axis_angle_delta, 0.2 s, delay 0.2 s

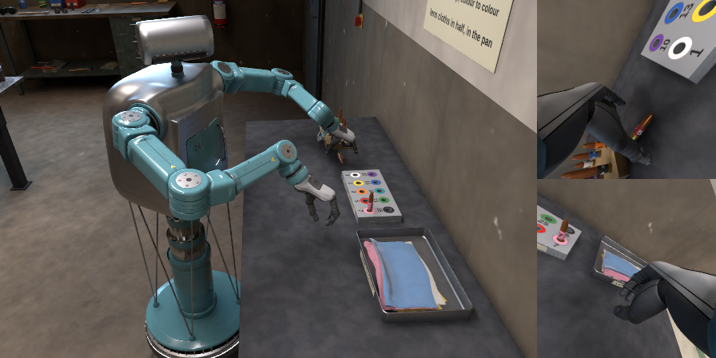R 571 -115 122, 7 0 -100, 100 0 7, 20, tips 15 29 124, 21 64 125, 4 64 125. L 492 425 50, -14 31 -94, -91 -42 0, 68, tips 16 10 123, 16 -103 125, 6 -43 74. Base. Camera 825 -1049 846, -35 78 -52, 92 39 -3

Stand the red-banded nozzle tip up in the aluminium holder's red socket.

right gripper: 2.1; thumb: 0.0 0.0 0.0; middle: 0.0 0.0 0.0
left position: 0.0 0.2 -0.2; rotation: 0.93 0.37 0.02 1.1; gripper: 3.7; thumb: -0.1 -2.6 0.1; index: -0.1 1.8 0.0; middle: 0.0 0.0 0.0
base: 0.0 0.0 0.0
